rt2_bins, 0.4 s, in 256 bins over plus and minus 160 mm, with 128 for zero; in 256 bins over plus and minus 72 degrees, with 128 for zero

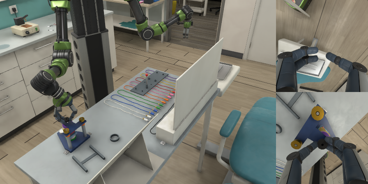R 546 -442 142, -1 -3 -100, -42 -91 3, 17, tips 0 -18 145, 12 16 146, -12 17 145. L 162 709 181, 0 0 -100, -60 80 -1, 17, tips 0 18 130, 12 -17 131, -12 -16 130. Base. Camera 1532 -634 909, -71 44 -55, 55 84 -3

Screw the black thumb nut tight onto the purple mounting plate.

0 129 128 132 128 128 128 250 128 128 128 128 129 128 128 128 128 128 128 128 128 128 128 220 128 128 128 128 128 128 128 128 128 128 128 128
